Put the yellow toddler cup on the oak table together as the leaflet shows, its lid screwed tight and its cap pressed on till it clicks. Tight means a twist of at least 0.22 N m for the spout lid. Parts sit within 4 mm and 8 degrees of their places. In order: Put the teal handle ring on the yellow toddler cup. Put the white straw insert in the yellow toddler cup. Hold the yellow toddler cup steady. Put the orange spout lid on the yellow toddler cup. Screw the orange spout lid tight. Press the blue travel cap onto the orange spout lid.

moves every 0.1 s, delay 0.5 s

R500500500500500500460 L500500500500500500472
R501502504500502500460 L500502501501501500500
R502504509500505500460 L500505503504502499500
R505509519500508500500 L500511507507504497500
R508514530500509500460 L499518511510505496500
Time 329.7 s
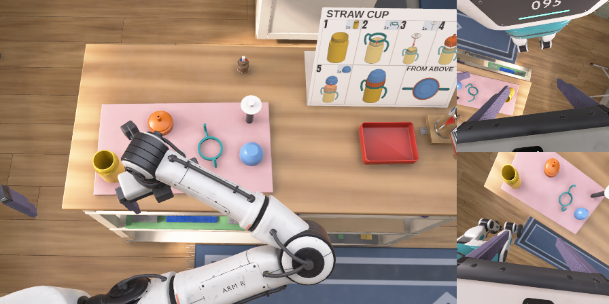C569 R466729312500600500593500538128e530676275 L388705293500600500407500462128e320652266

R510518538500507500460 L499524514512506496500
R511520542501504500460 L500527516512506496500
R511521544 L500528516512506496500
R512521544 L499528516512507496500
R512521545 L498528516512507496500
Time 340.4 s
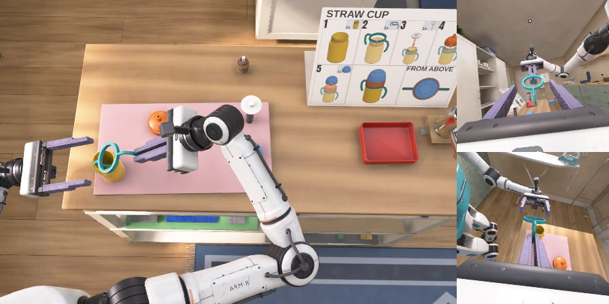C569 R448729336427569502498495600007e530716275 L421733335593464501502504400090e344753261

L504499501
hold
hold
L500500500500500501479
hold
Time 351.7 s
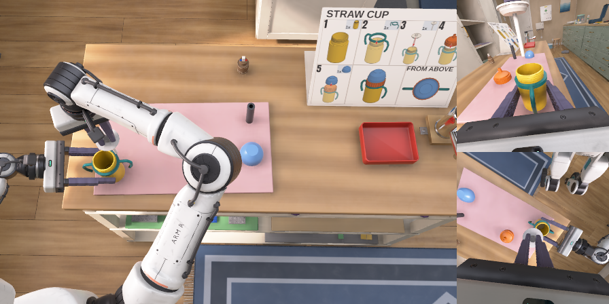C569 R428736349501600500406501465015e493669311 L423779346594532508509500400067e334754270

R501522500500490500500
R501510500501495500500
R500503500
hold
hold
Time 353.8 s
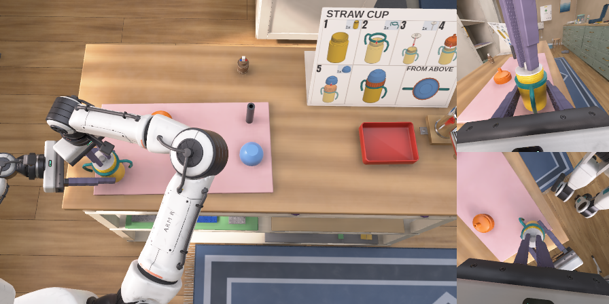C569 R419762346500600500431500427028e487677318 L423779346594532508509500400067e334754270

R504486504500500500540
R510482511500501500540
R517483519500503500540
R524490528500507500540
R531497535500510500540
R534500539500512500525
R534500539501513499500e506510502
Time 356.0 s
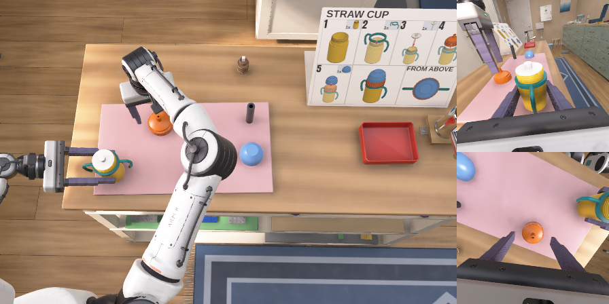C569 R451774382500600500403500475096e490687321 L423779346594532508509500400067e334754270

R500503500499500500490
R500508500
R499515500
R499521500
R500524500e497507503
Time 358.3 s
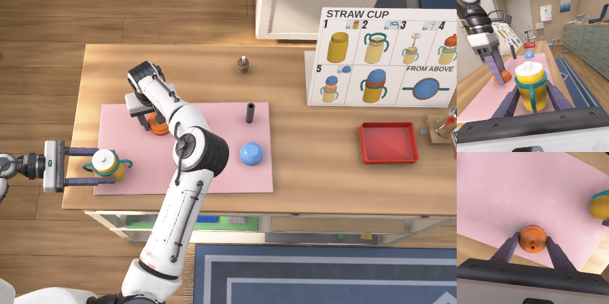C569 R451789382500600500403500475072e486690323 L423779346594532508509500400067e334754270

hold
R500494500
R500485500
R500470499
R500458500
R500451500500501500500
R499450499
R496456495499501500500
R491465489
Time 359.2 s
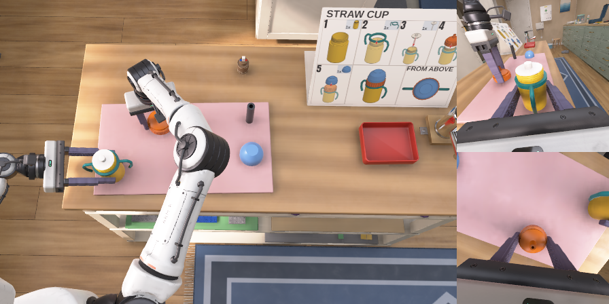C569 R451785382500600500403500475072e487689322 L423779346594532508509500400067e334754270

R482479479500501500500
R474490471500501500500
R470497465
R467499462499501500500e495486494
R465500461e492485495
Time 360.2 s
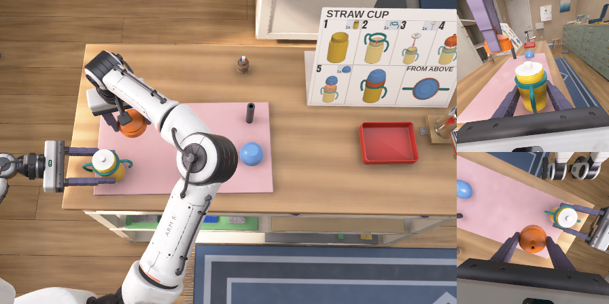C569 R436754365500600500402500478072e489671314 L423779346594532508509500400067e334754270

R495507493
hold
hold
hold
hold
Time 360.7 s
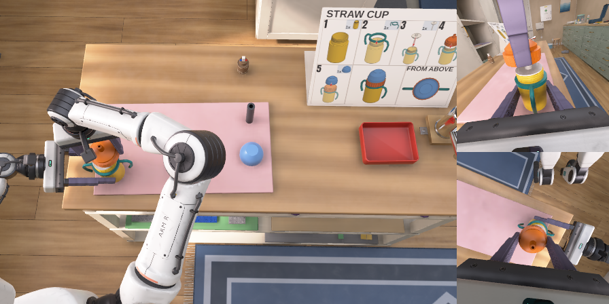C569 R421758348500600500402500480072e485669314 L423779346594532508509500400067e333754270

R499501501
R499503501500500499500
R500504501
R500505500
R500505500
R500506500
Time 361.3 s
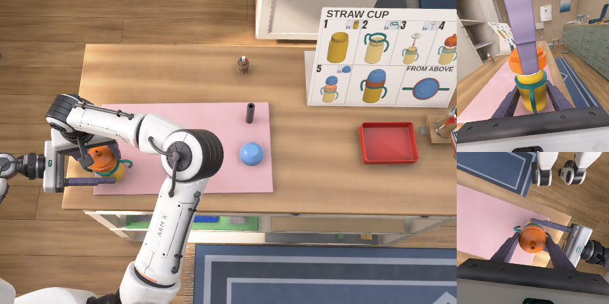C569 R419760346500600499402500480072e484669315 L423779346594532508509500400067e334754270

R500506500
R500506500
R500505500
R500504500
R500500500 L500500500
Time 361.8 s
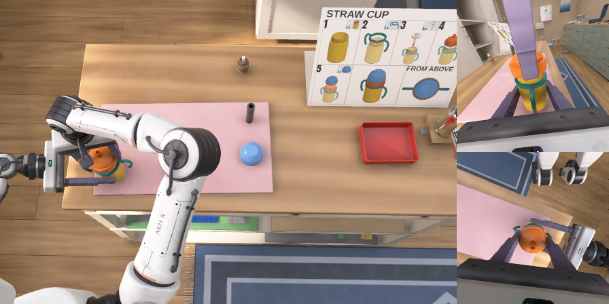C569 R419763346501600499402500480072e483670316 L423779346594532508509500400067e333754270

hold
hold
hold
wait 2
R500500500500521500500e501501500
R500500500500543500500e501501500
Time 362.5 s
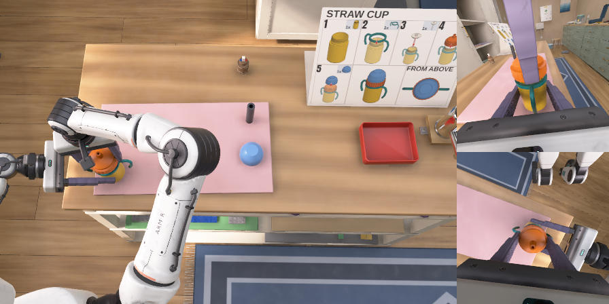C569 R419764346500600499402500480072e483671316 L423779346594532508509500400067e334754270

R500500500500550500500e500499500
R500500500500550500500e500501501
R500500500500551499500
R500500500500551499500e500501500
R500500500500551499500
R500500500500551499500e501500500
R500500500500551499500e501502501
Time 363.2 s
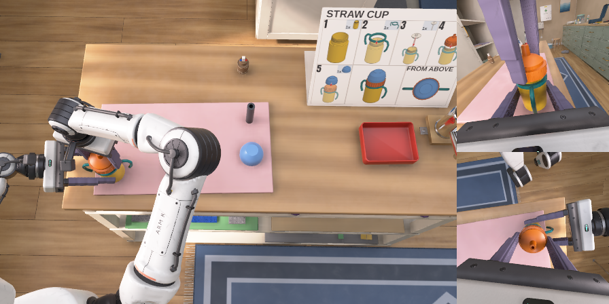C569 R419764346500600499408500540072e483671316 L423779346594532508509500400067e334754270

R501501500500551499500
R501500500500551499500e501500500
R500500500500550499500
R500501501500550499500e501502501
R500500500500551499500
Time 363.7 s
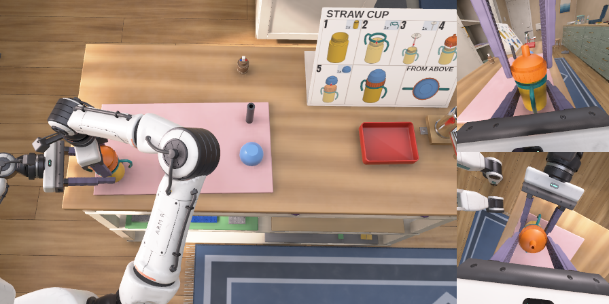C569 R419764346500600500472501596072e483671316 L423779346594532508509500400067e334754270

R500500500500551500500e501500500
R500500500500551500500e502502501
R500500500500551499500e500500500
R500500500500551499500e501501500
R500500500500551499500
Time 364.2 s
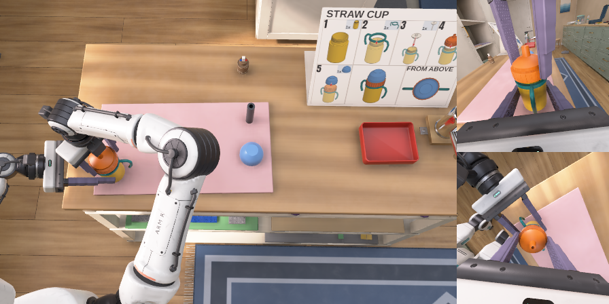C569 R419765346501600499570500572072e483671316 L423779346594532508509500400067e334754270

R501500501500551500500e501500500
R501500500500551499500e501500500
R500501500501551499500e501500500
R500500500501551499500e500500500
R500500500500551499500
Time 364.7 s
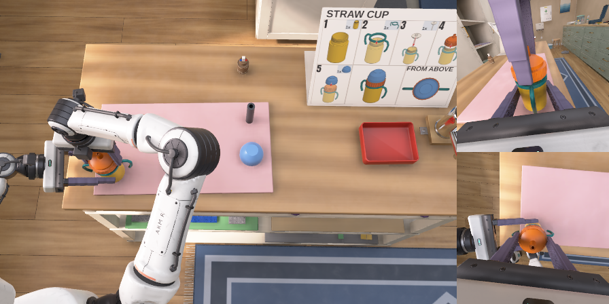C569 R419765346501600499599499483072e483671316 L423779346594532508509500400067e334754270

R500500501500551500500
R500500500500548500510
R500500500500530500500
hold
hold
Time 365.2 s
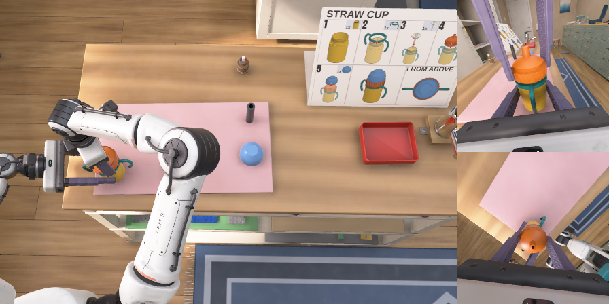C569 R419765346501600500541499409072e483671316 L423779346594532508509500400067e334754270

R500500500500496500500
R500500500500477500500
R500501500500456500500
R500501500500447500500
R500500500500446500500e508514506
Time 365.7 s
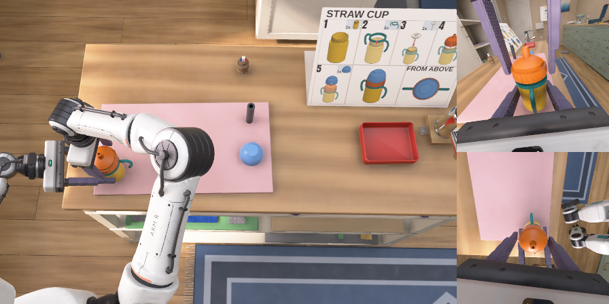C569 R419765346500600500487500401082e480667315 L423779346594532508509500400067e334754270

R500500500500445500500
R501500500500445500500
R500500500500446500500
R500500500500446500500
R500500500499446500500e504511504
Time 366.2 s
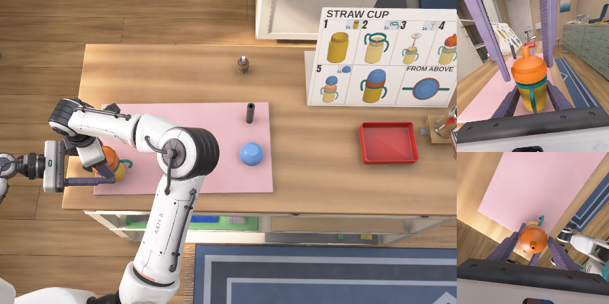C569 R419765346500600500541500409082e482670316 L423779346594532508509500400067e334754270

R500500500499446500500
R500501500500446500500
R500500500500445500500
R500500500500445500500
R500500500500446500500e500500500
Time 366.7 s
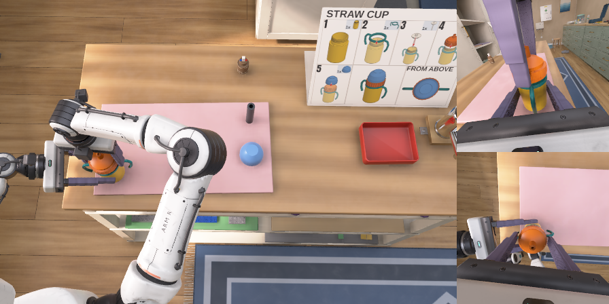C569 R419765346500600500600500499082e486676318 L423779346594532508509500400067e334754270

R500500500500446500500
R500500500500446500500
R500500500500446500500e499498499
R500500500500445500500
R500500500500445500500
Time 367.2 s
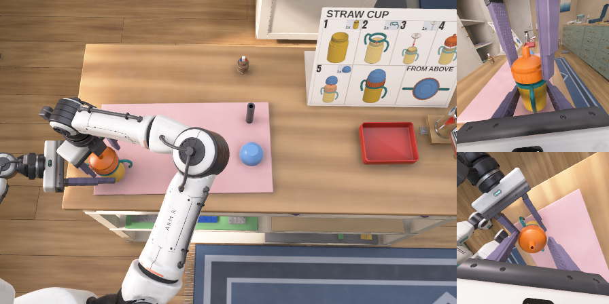C569 R419765346500600499552500586082e487680319 L423779346594532508509500400067e334754270

R500500500500450500500e500497499
R500500500500469500500
R500500500500489500500
hold
R500500500500500500484
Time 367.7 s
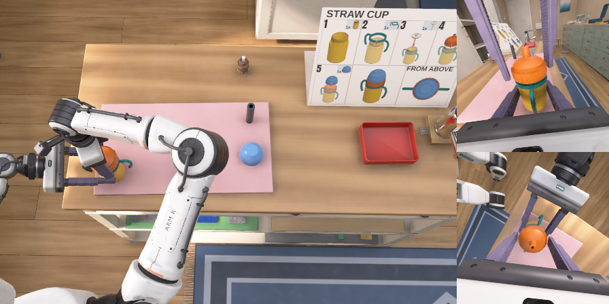C569 R419765346501600500462501592082e487680319 L423779346594532508509500400067e333754270

hold
hold
hold
hold
hold
R500500500500504500500
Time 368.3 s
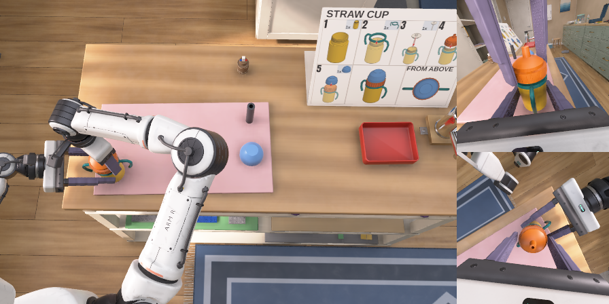C569 R419765346501600500423501564082e487679319 L423779346594532508509500400067e333754270

R500500500500523500490
R500500500500544500500
R500500500500553500500
R500500500501554500500
R500500500501554500500
R499500501500555500500
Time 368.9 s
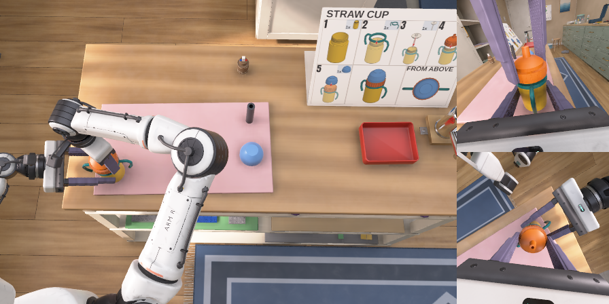C569 R419765346501600500423501564072e487679319 L423779346594532508509500400067e334754270

R499500501500555500500
R500500500501554500500
R500500500501554499500e498497499
R500500501500554499500
R500500501500555500500e500498499
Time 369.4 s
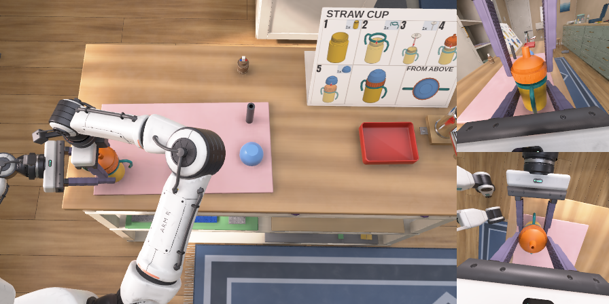C569 R419765346500600500508500600072e485674318 L423779346594532508509500400067e334754270

R500500500501555500500e502501500
R500500500501554499500e500501501
R500500501500554499500e500502501
R501500501500555500500
R501500501500555500500e500500500
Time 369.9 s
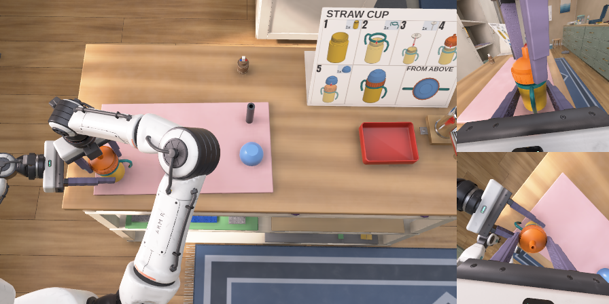C569 R419765346500600499590500544072e482671316 L423779346594532508509500400067e334754270

R500500500500554499500
R500500500500554499500e495494498
R500500500500555499500
R501500500500551500500
R501500500500531500500
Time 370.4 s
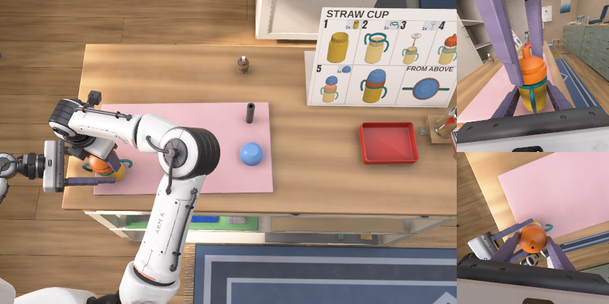C569 R419766346500600500583500444072e482671316 L423779346594532508509499400067e334754270

R500500500500511500500
hold
hold
R500500500500500500510
hold
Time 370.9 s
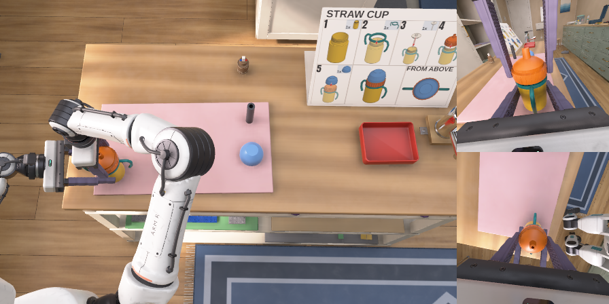C569 R419766346500600500496500400072e480667315 L423779346594532508509499400067e334754270

hold
hold
hold
hold
R500500500499496500500
R500500500500477500500
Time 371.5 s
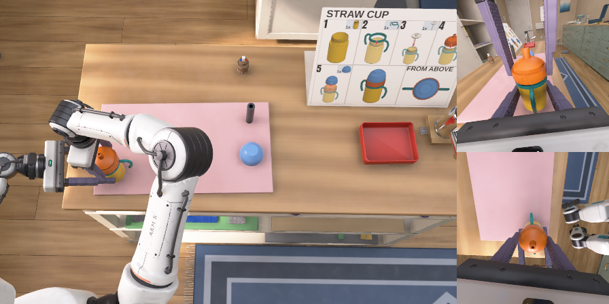C569 R419766346500600500486500401072e479666314 L423779346594532508509500400067e334754270

R500500500500456500500
R501500500500447500500
R500500500500446500500
R500500500500446500500
R500501500500446500500e506513505
R500500500500446500500
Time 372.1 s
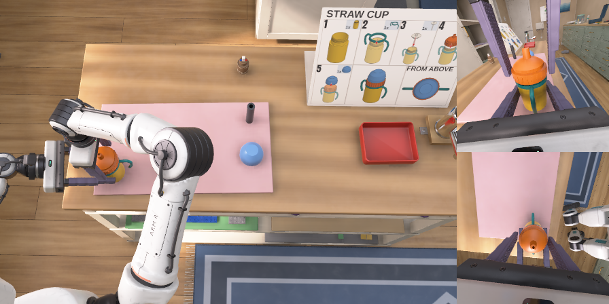C569 R419766346500600500501500400082e480667315 L423779346594532508509500400067e334754270

R500500500500446500500
R500500500500446500500
R500501500500446499500
R500500500500446499500e503510504
R500500500499446500500
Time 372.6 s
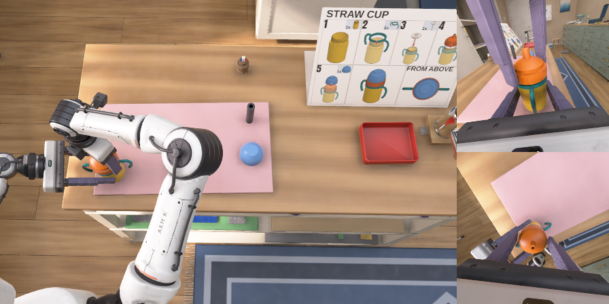C569 R419766346500600500586500449082e484674317 L423779346594532508509500400067e333754270

R500500500499446500500
R500500500500446500500e500500500
R500500500500446500500
R500500500500445500500
R500500500500445500500e500498499
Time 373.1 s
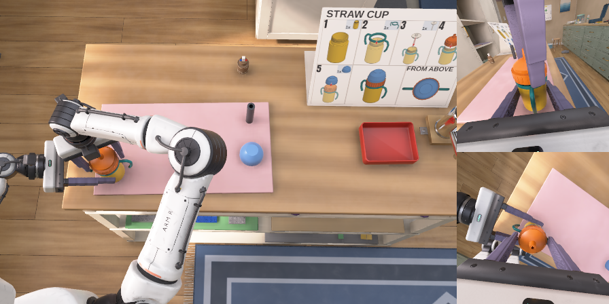C569 R419766346501600500588499548082e486678319 L423779346594532508509500400067e333754270

R500500500500446500500
R500500500500446500500
R500501500500450500500e501501500
R500500500500469500500
R500499500500489500500
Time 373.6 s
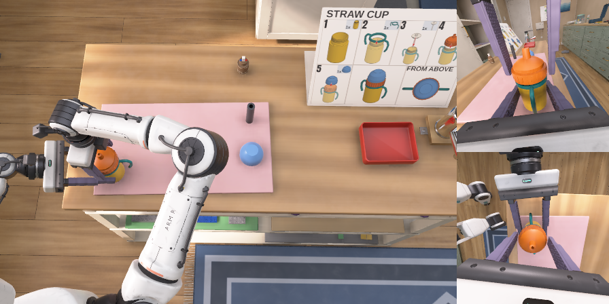C569 R419766346501600500504500600082e487681320 L423779346594532508509500400067e334754270

hold
R500501500500501500484
hold
R500500500
hold
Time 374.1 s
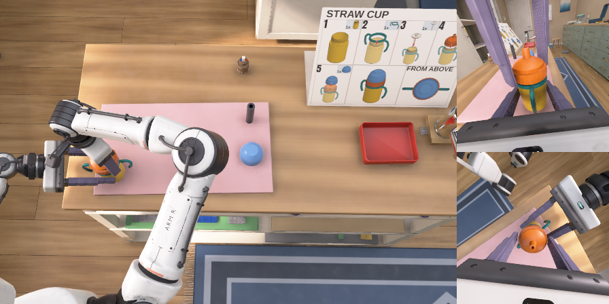C569 R419766346501600500425500566082e487680320 L423779346594532508509500400067e333754270

hold
hold
R500500500500503500500
R500500500500520500490
R500500500500539500500
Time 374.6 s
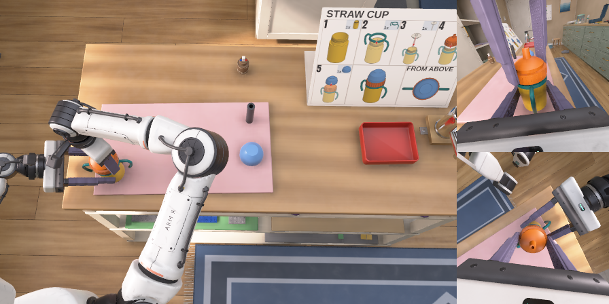C569 R419766346501600500424500565072e487680320 L423779346594532508509500400067e333754270

R500500500500548500500
R500500500500549500500
R500500500500549500500
R500500500500549500500
R500500500500549500500
R500500500501549500500
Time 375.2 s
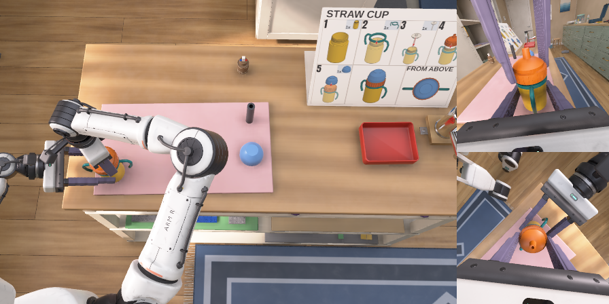C569 R419766346501600500447500585071e486679319 L423779346594533508509500400067e333754270

R500500501501549500500
R500500501500549500500
R500500501500549500500e498498500
R500500500501549499500e501502501
R500500500501549499500
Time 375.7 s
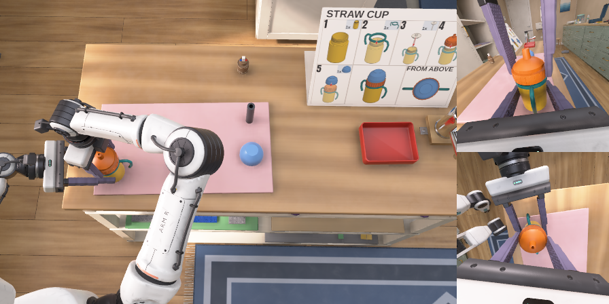C569 R419766346500600499529500596071e484674318 L423779346594533508509500400067e333754270

R500500501500549500500e500501500
R500500501500549500500
R501500501501549500500e502502501
R500500500501549499500
R501500500500547499500e497497499
